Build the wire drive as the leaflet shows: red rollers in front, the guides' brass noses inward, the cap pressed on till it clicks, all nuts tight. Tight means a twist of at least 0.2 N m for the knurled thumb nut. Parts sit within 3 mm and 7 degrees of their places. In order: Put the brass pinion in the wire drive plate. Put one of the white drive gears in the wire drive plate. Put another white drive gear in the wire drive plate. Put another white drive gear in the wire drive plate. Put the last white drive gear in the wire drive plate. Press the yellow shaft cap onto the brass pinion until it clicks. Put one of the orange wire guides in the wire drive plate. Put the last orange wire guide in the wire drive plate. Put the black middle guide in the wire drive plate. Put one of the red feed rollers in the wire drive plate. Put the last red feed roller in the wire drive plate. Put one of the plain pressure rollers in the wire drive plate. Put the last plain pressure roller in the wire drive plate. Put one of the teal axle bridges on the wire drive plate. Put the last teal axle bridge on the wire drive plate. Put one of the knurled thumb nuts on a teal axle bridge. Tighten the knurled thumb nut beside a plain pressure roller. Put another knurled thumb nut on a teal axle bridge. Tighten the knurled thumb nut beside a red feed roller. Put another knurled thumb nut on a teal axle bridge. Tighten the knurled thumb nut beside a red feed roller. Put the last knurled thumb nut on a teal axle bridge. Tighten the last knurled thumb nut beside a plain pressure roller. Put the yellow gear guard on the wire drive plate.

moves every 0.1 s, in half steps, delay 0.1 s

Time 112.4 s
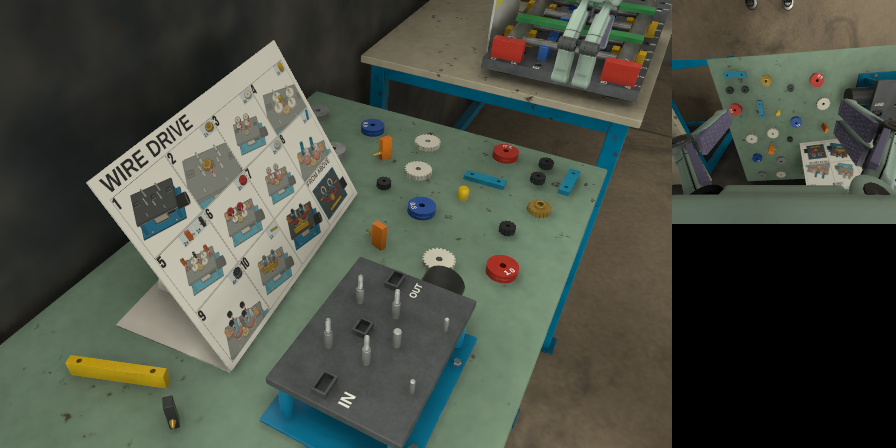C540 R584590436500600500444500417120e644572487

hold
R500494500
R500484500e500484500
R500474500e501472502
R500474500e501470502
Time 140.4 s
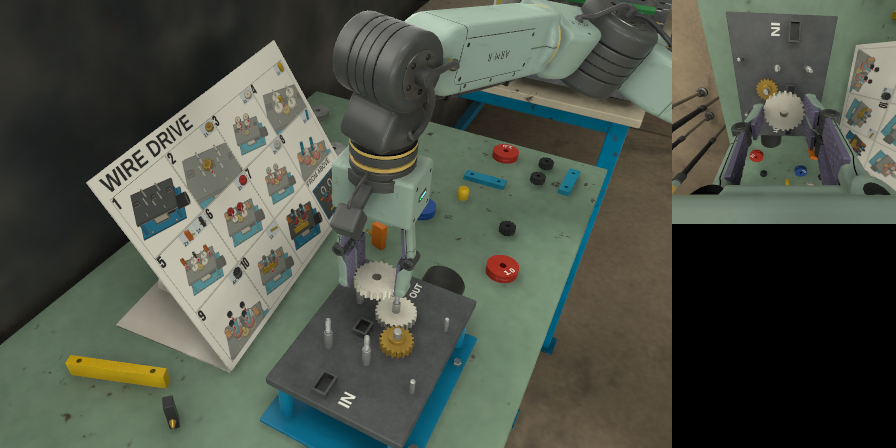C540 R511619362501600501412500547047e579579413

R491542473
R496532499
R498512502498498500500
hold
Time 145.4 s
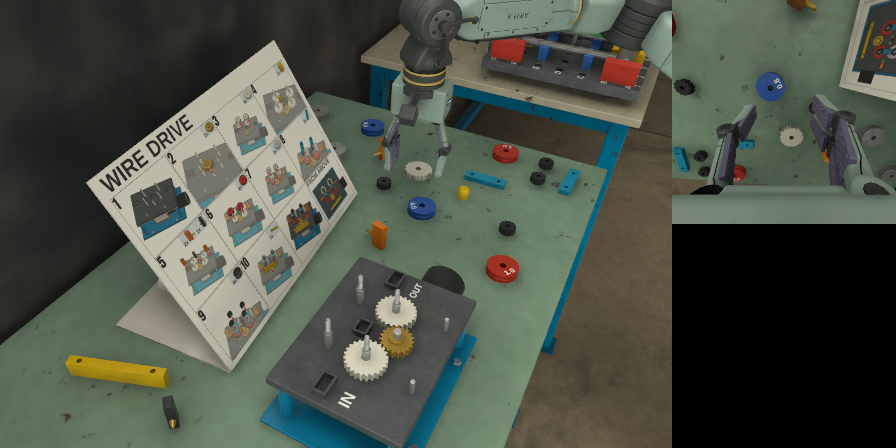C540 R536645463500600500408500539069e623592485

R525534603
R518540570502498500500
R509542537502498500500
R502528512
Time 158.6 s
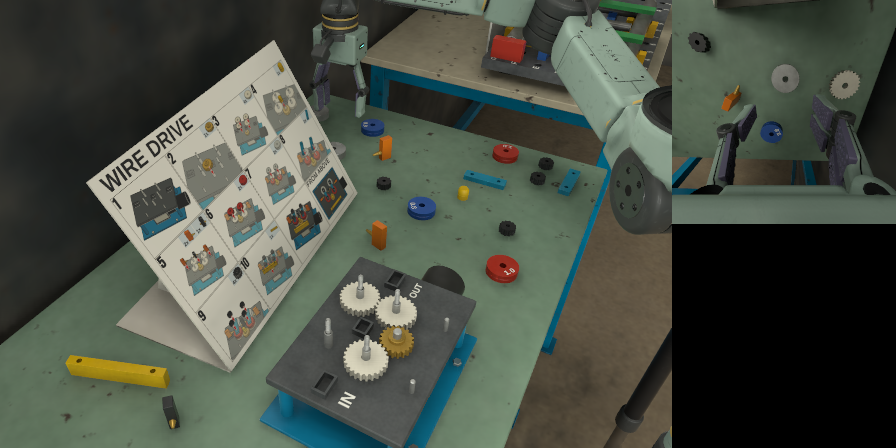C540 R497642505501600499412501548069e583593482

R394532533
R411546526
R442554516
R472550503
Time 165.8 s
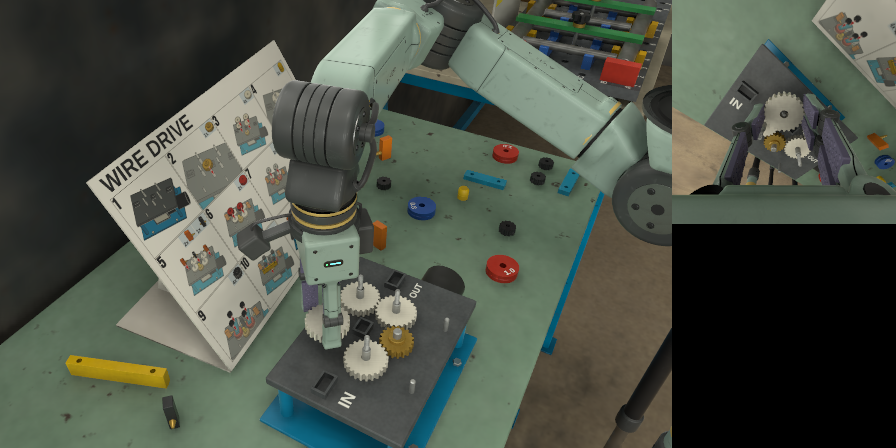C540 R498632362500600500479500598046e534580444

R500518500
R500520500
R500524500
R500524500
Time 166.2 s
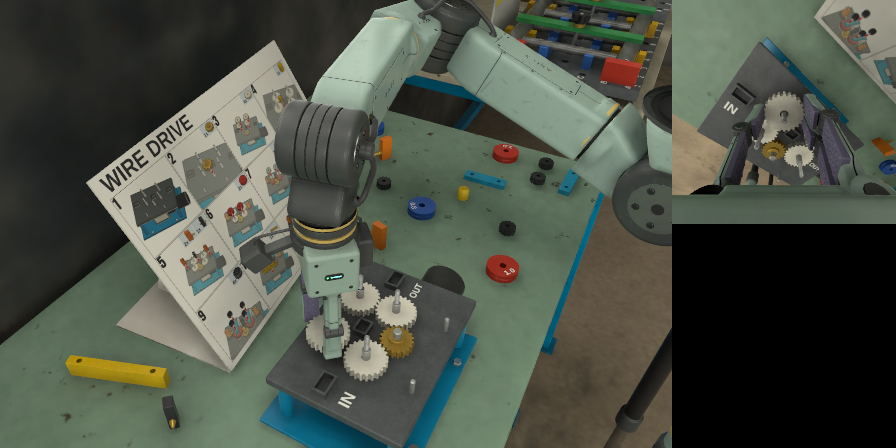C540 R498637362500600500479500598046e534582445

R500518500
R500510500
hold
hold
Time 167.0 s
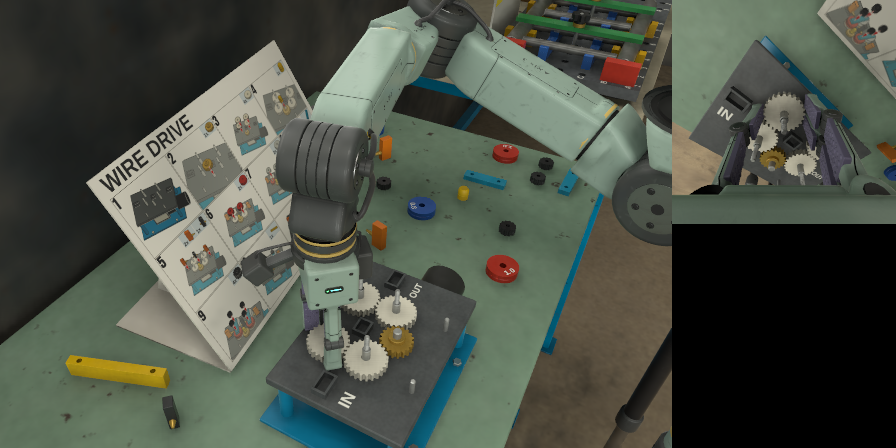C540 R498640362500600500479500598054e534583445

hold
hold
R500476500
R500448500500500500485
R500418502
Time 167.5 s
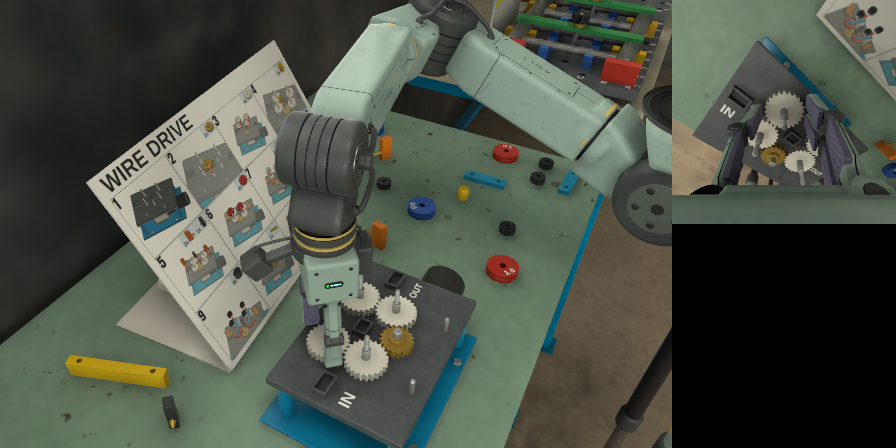C540 R498635362500600500479500598053e534581445

R506404509
R527426542
R546462577500498500500e553498563
R556498597e566520585
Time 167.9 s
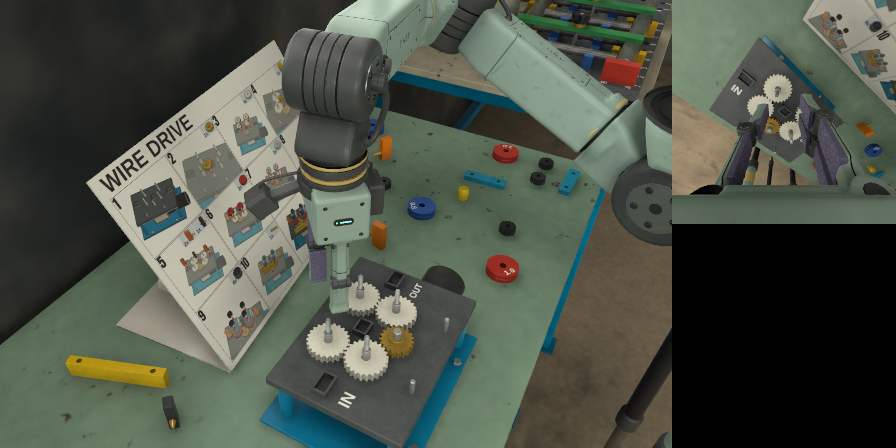C540 R503619370499600500478500598039e542575450

R559524601e573532590
R560536598e578536584
R563540602e588542583
R561538602e592548575
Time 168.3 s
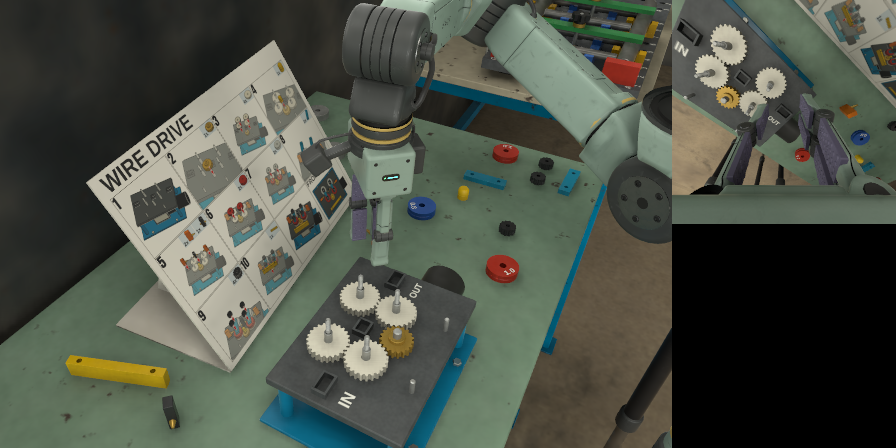C540 R515625391499600500478500598039e559583469

R561538602502498498500e611530568
R561538602e627516556
R563538600e634520547
R563538600e639518534
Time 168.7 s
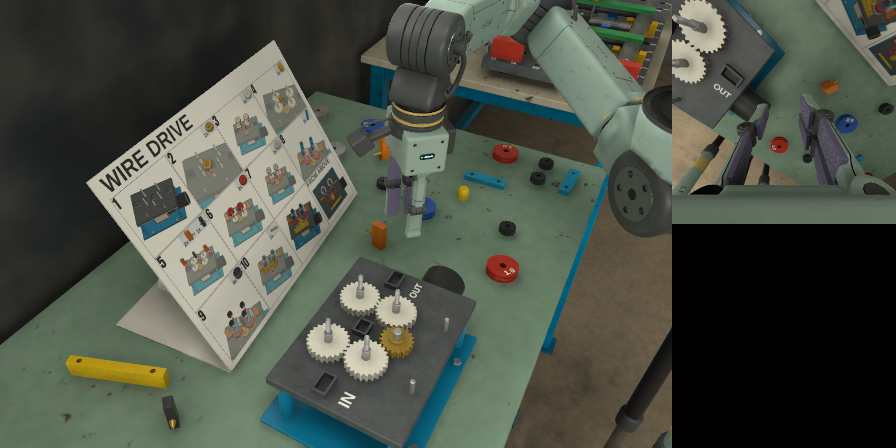C540 R528633413499600500477500597039e585589482

R561538600e639526523
R558536599e635530512
R558536599e636520497
R560536596e632526488
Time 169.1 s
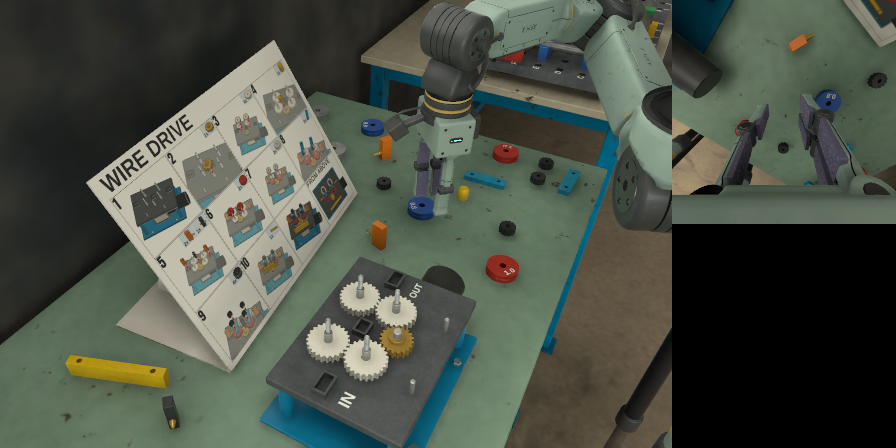C540 R541641434499600500477500597039e615594485

R560536596502498498500e621536482
R555534593e613516472
R550530586e595504467
R542524569502500500500
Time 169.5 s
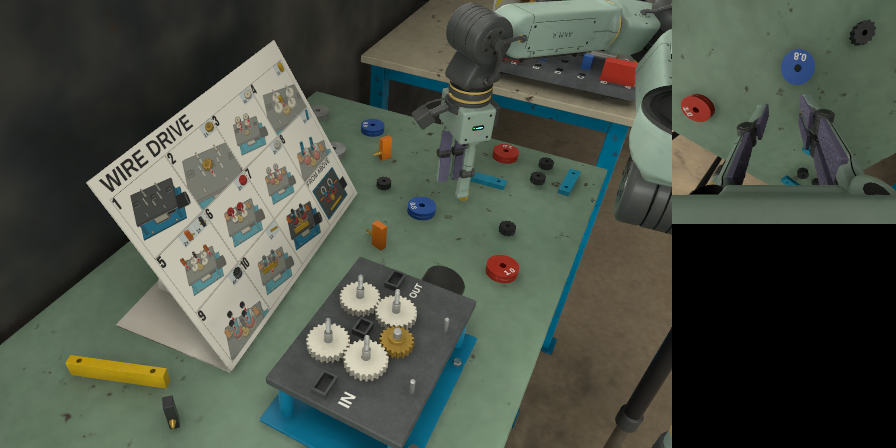C540 R553649454500600500476500597039e639599479

R530518549
R513508526
R504502507
hold
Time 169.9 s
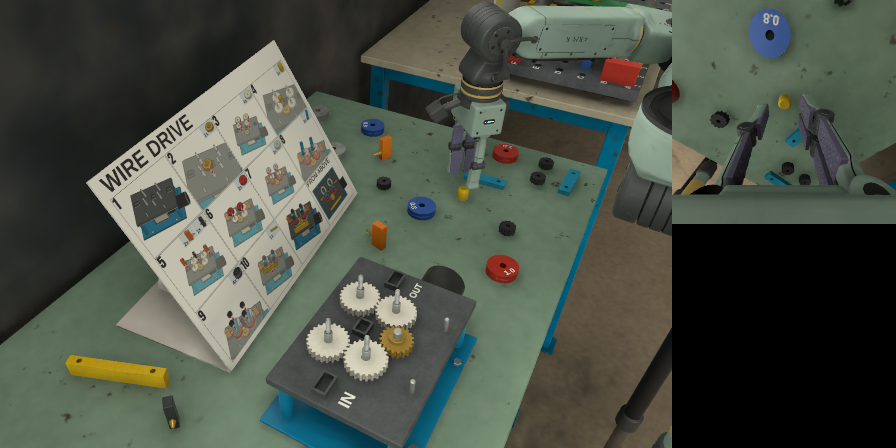C540 R557651460500600500476500597039e646602476

hold
R500516500
R500530500
R500532500
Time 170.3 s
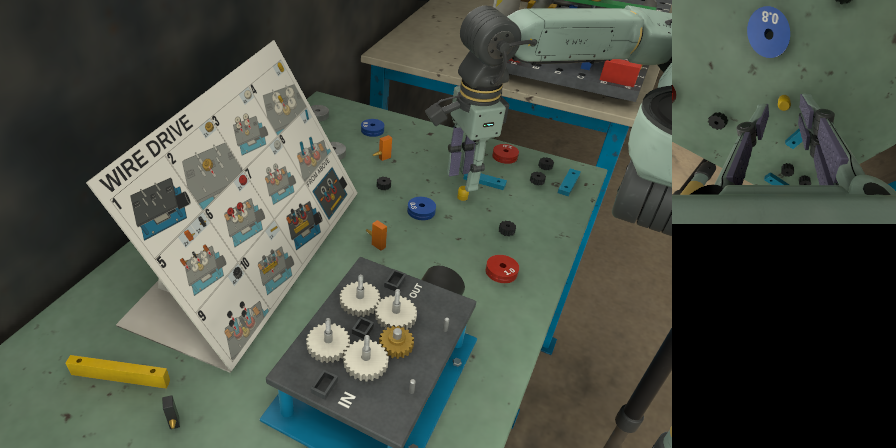C540 R557654460500600500476500597039e646603476

R500526500
R500522500
R500520502
R500512500
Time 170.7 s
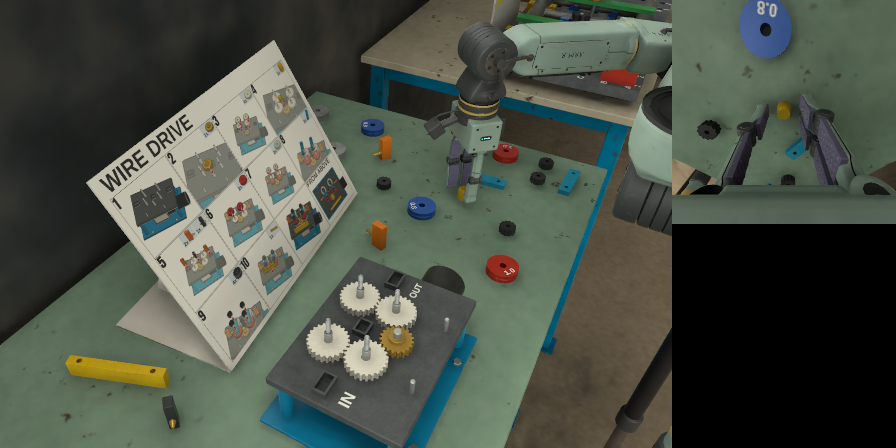C540 R557659461500600500476500597039e646606476

hold
hold
R500500500500500500461
hold
hold
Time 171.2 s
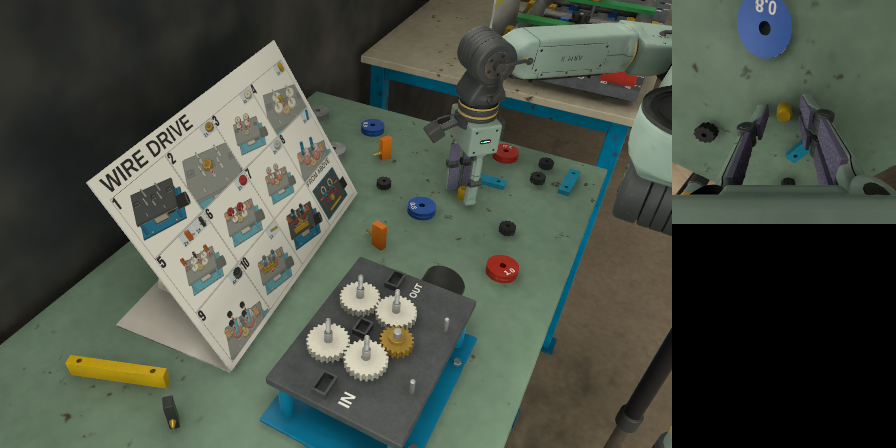C540 R557660460500600500476500597038e646606476

hold
hold
hold
hold
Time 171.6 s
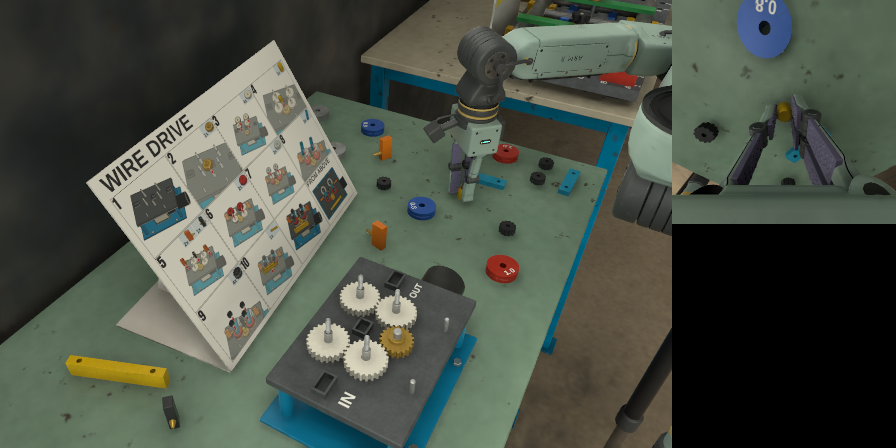C540 R557660460500600500476500597017e646606476

hold
hold
hold
R500474500
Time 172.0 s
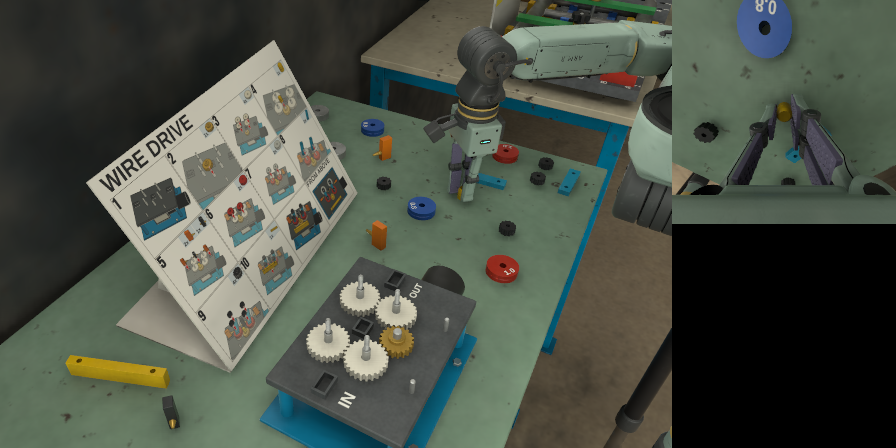C540 R557660460500600500476500597017e646606476

R500444498
R493422485
R485412466
R475428434
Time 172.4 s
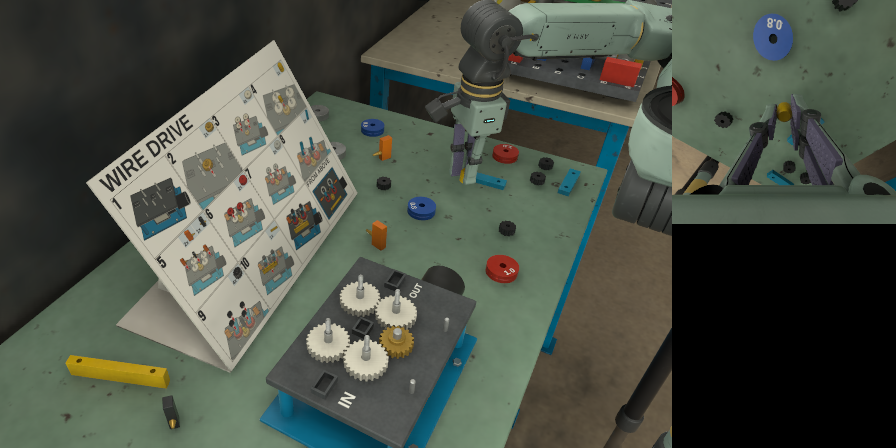C540 R556645457500600500476499597017e643598477

R463450405
R456466390
R455474389
R457476384
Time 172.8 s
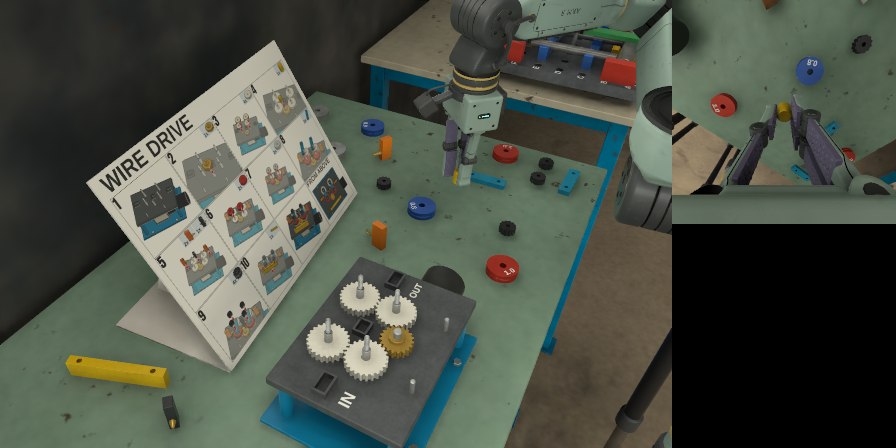C540 R547636436500600501476499597017e625584480

R455476385e376458504
R455476385e364476503
R455476385e348492495
R455474385e338504483
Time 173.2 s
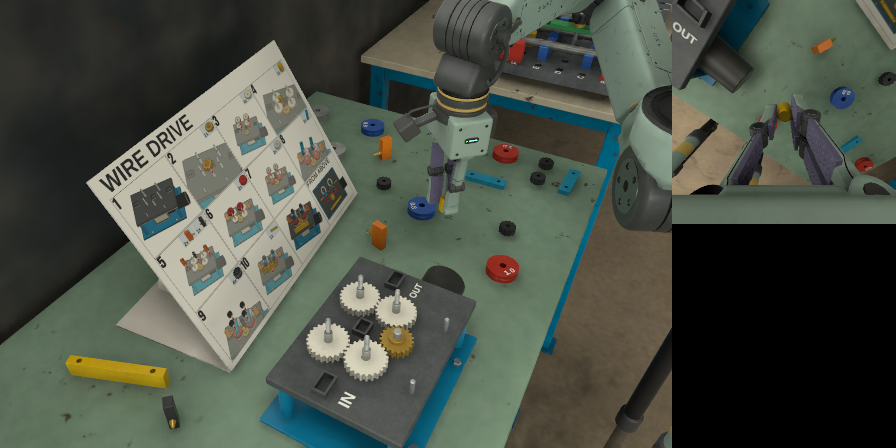C540 R538631411500600501476499597017e596577479

R455476389e346498465
R455478389498498500500e353496450
R455476387e367488435
R455474385e371494424
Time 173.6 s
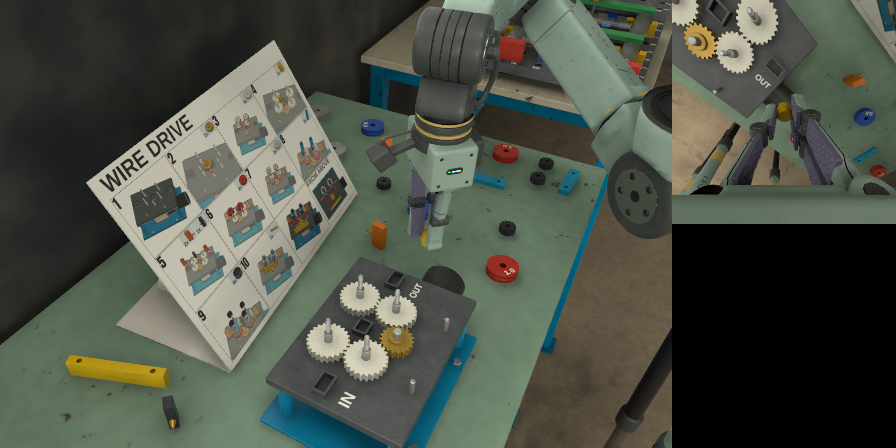C540 R528625388501600500475500597017e564576469

R457478386e385492415
R459494396e396510417
R464514411e416516427
R477534443e451518457
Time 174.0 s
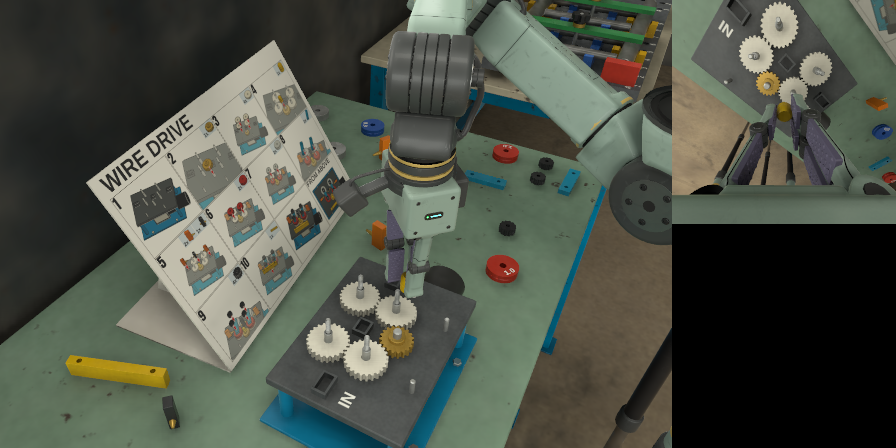C540 R519624365501600501475500597017e542577451

R489542478e479518486
R497530495
hold
hold
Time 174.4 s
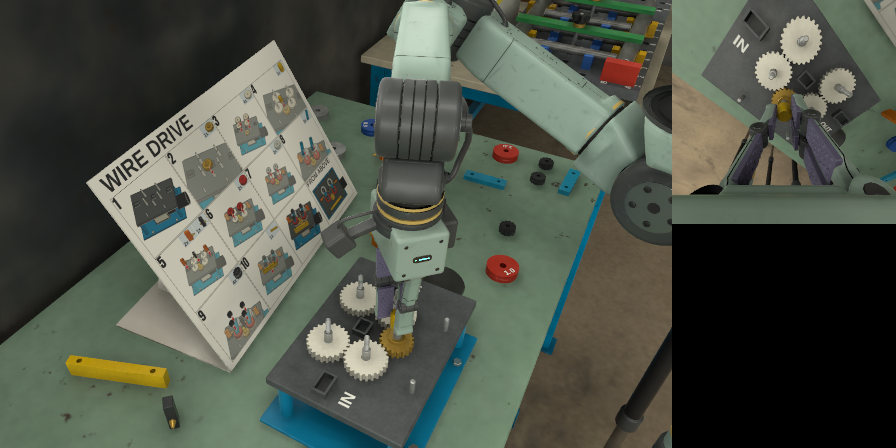C540 R518630362500600500475500597017e539579449

hold
R500506502
R500514500
R500514500
R500512500
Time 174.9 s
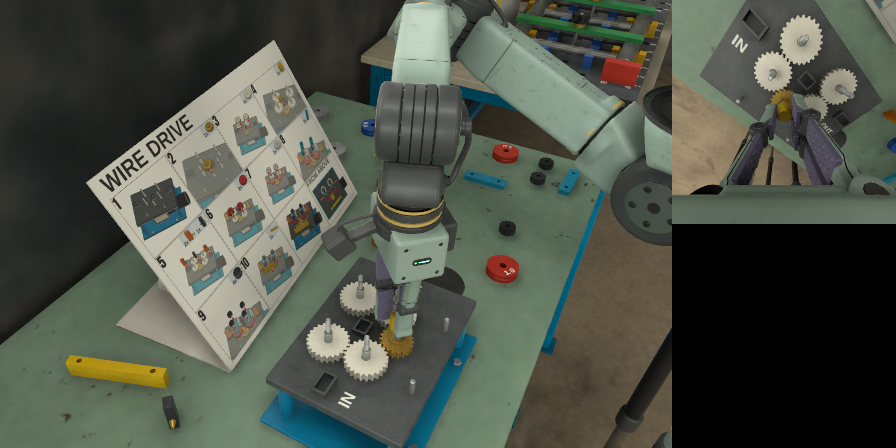C540 R518631362500600500475500597017e539580450

R500514502
R500518500
R500518500
R500514500
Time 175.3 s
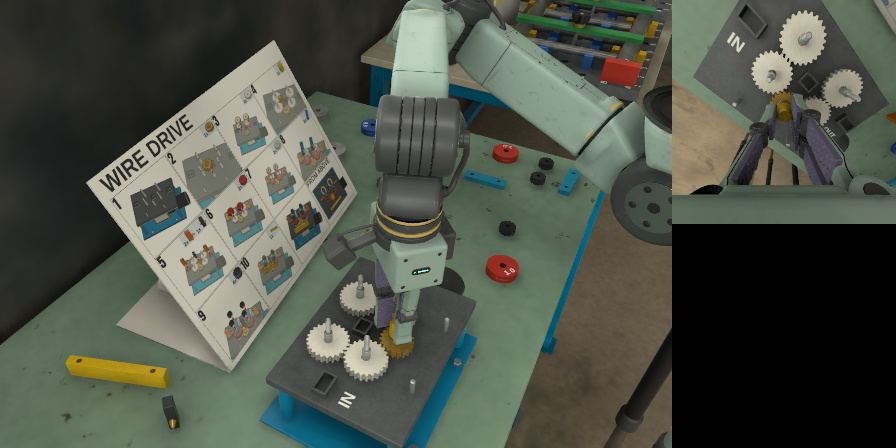C540 R518634362500600500475500597017e538581450

R500512500
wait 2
R500504500
R500496500
R500494500
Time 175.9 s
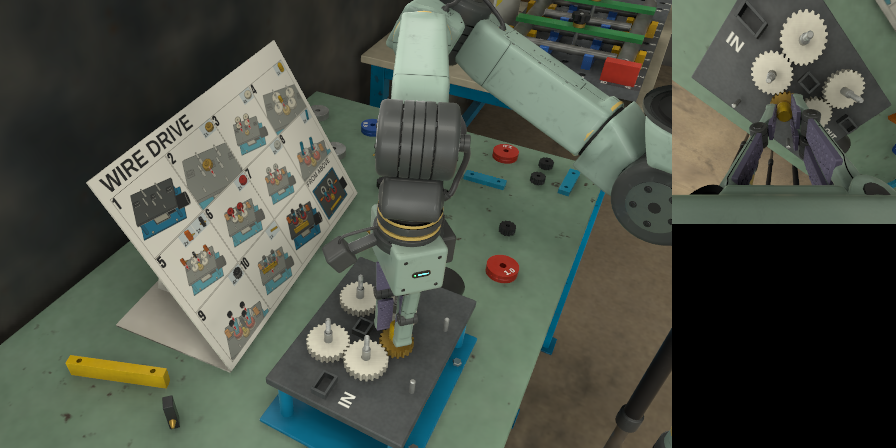C540 R518635362500600500475500597017e538581450

hold
hold
R500494500500500500510
hold
hold
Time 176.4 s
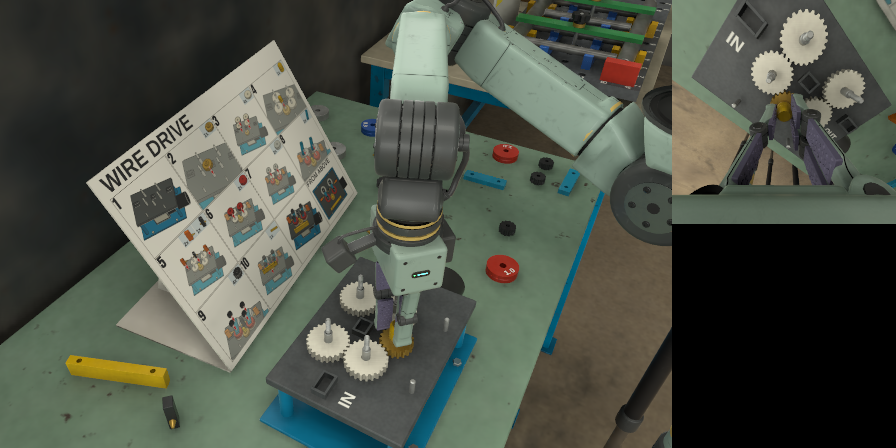C540 R518634362500600500475500597021e539580450

hold
hold
hold
R500476500
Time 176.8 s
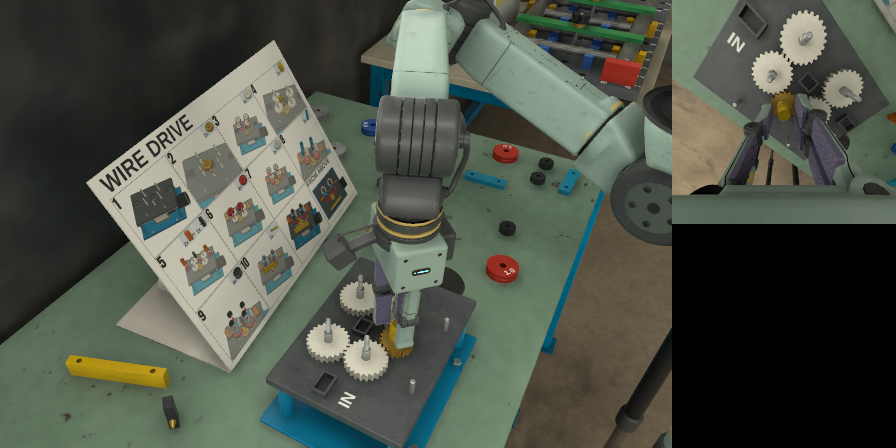C540 R518634362500600500475500597027e539580450

R501450504500498500505
R501436526502496500500
R503442555502494500500
R505474587500492500500
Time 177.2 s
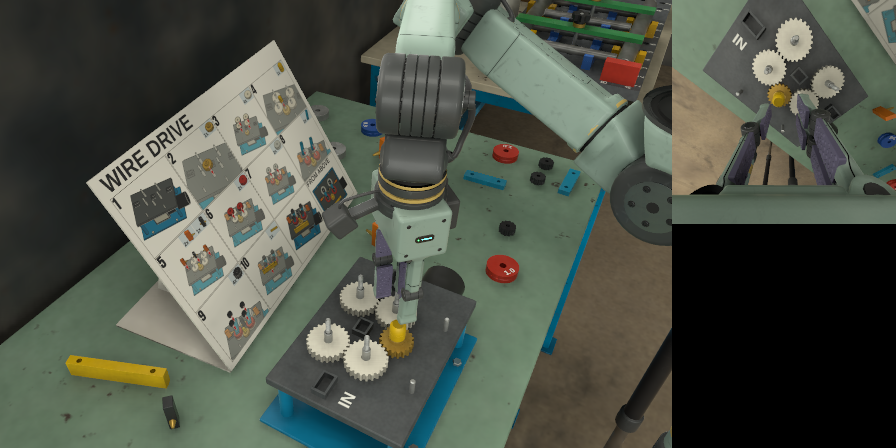C540 R519622368500600500473500596032e543577453

R506506611500492500500e563546583
R506524623500492500500e580546586
R505526626500492500500e600530580
R507526627502492500500e612516570
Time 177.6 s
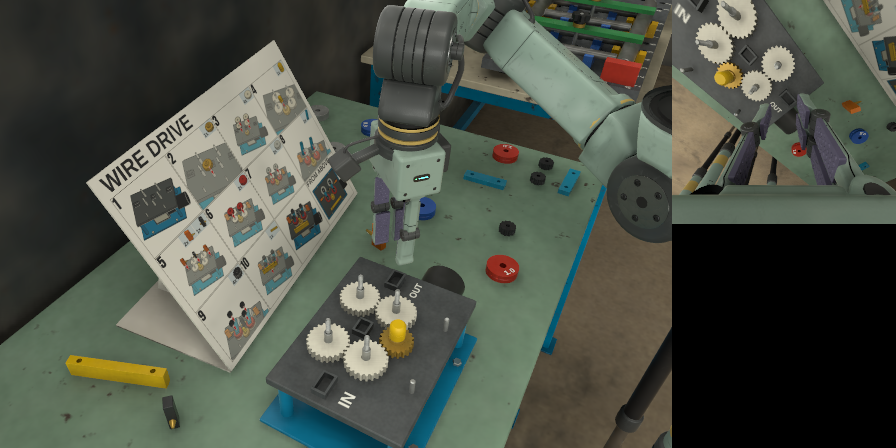C540 R520625393499600499467500594032e561585471

R508526623502492500500e611510554
R506524623502492500500e609510544
R505524626502494500500e609506534
R506524623502494500500e597514526
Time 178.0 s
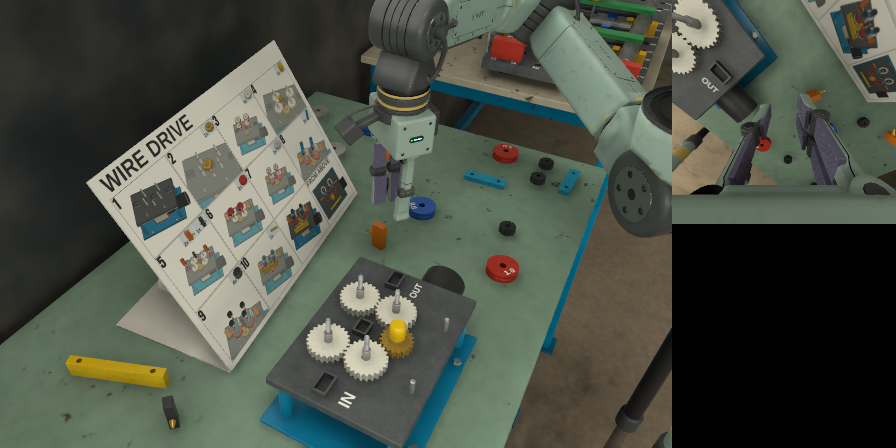C540 R521629416499600500462500593032e579587480

R506524623502492500500e595502516
R506526625502492500500e584510512
R506524623502494500500e567522509
R505526626502492500500e564510504
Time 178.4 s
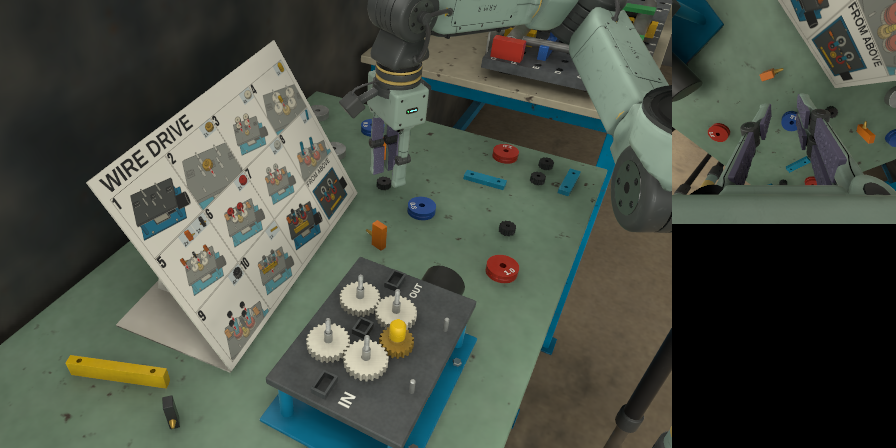C540 R523635446500600500457500590032e603591484

R506524623502492500500e555496497
R506524625502492500500e545506499
R504524622500494502500
R503524618502494500500
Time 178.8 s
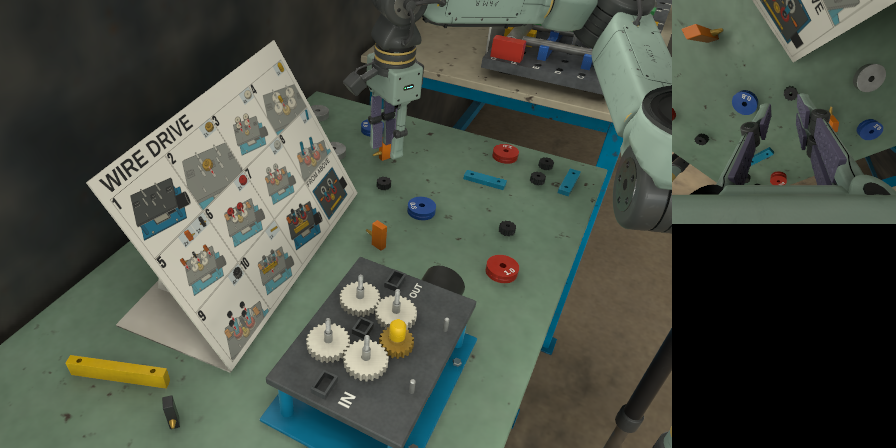C540 R524641472500600499452501588032e612594485

R505522607502494500500
R503518585502494502500
R502512563502496502500
R500506533
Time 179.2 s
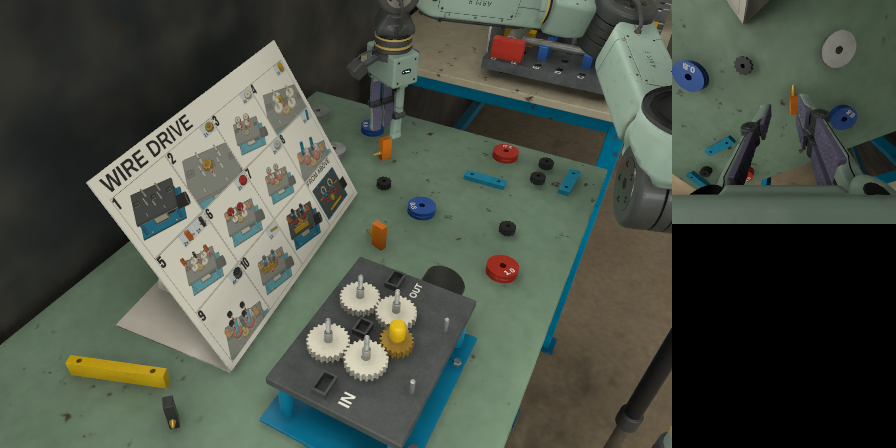C540 R525644491500600499448500586032e614597485

R498502511
hold
hold
hold
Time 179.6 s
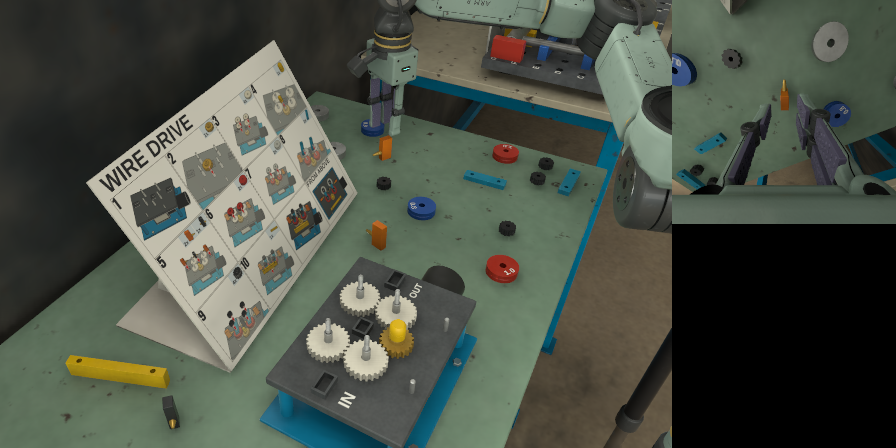C540 R525645493500600500448500586032e614597485

hold
R498518500500498500500
R498536500500496500500
R498538500
R500530502
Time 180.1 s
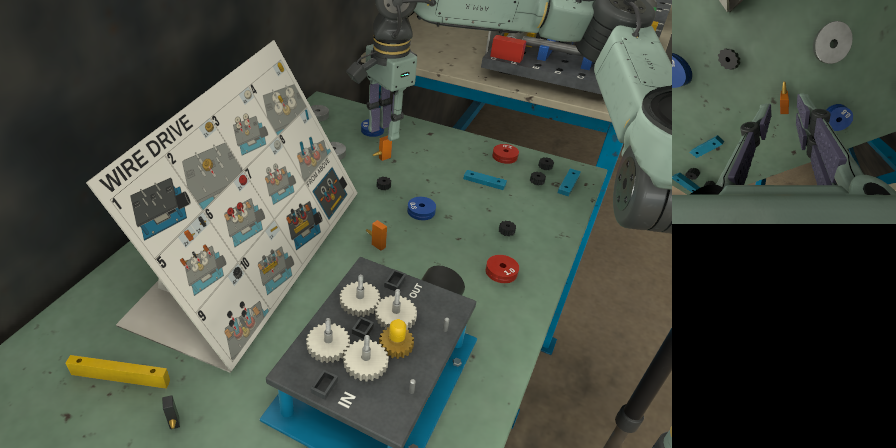C540 R525650493500600500447500585032e614600486

R500528500
R500526500
R500516500
hold
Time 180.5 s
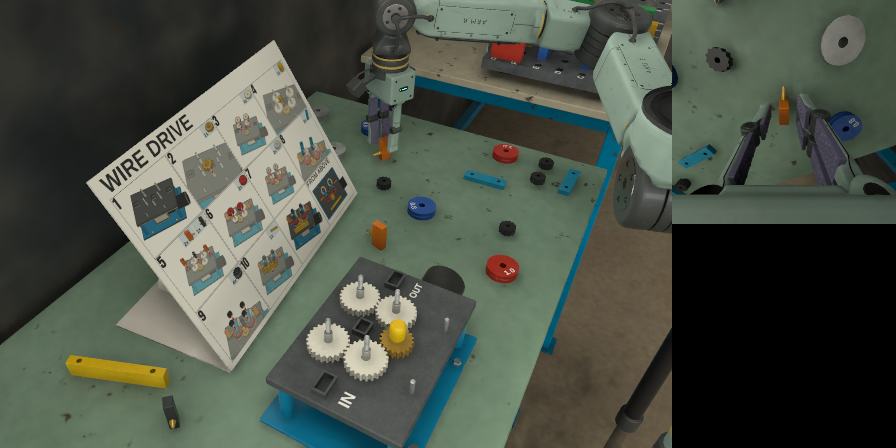C540 R524655493500600500447500585032e614602486

hold
R500500500500500500468
hold
hold
hold
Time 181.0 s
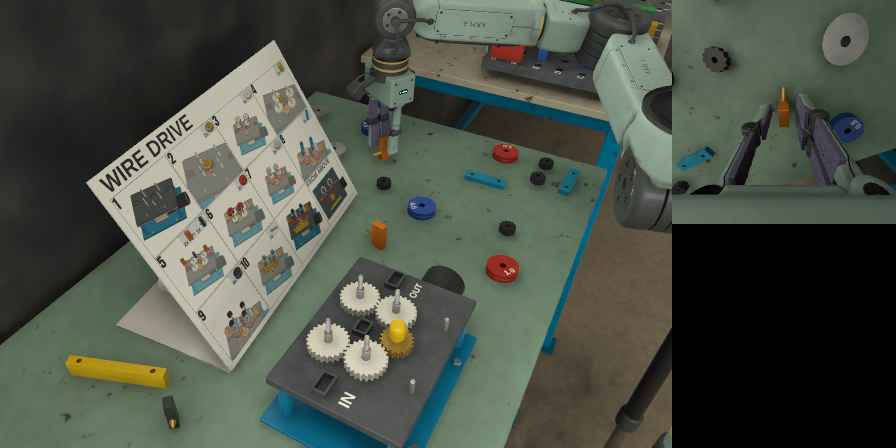C540 R525655493500600500447500585025e614602486

hold
hold
hold
hold
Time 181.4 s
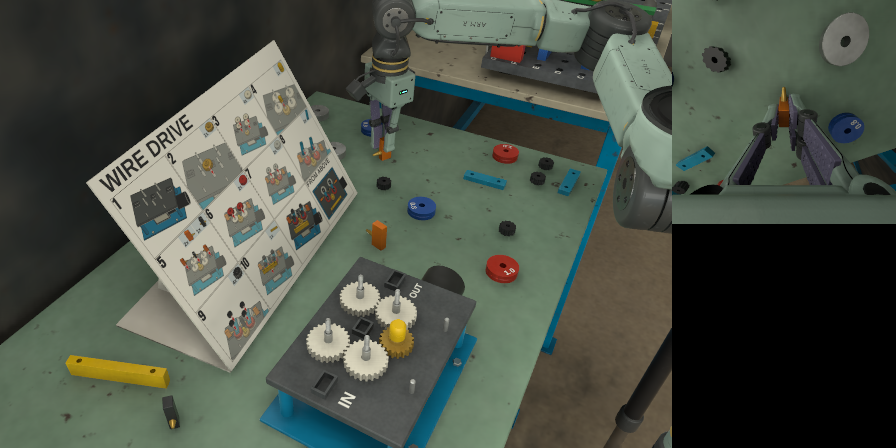C540 R525655493500600500447500585011e614602486

hold
hold
R500472500500498500500
R499444494500494500500
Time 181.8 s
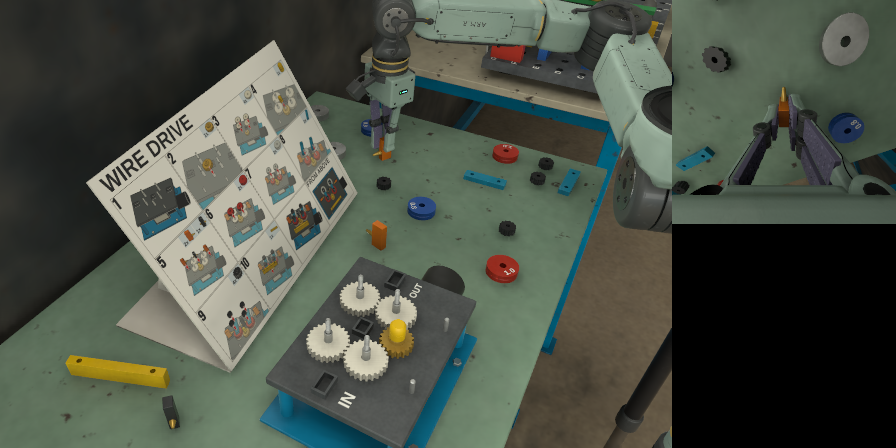C540 R525655493500600500447500585011e614602486

R499430465500490500500
R497434431500486500500
R495452401500486498500
R495470383500486498500
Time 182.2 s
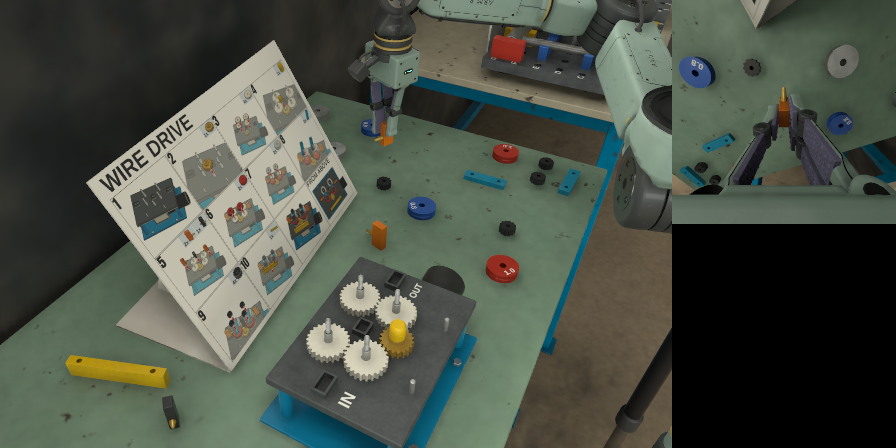C540 R524640480500600501439499579011e613594485

R496480376498484500500
R495480373498484500500
R493478373498486498500
R494480375498486498500
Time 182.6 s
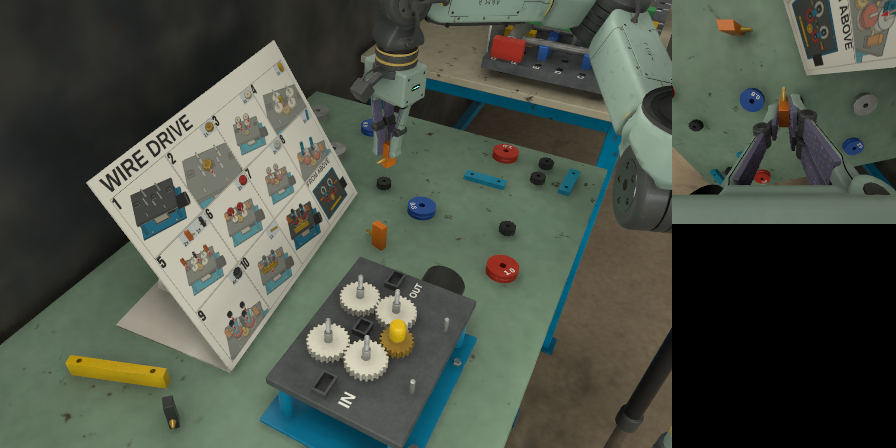C540 R523636453500600501431499572011e606589484

R493480371498486500500
R495480373498484500500
R495478373498484498500
R494478375498486498500
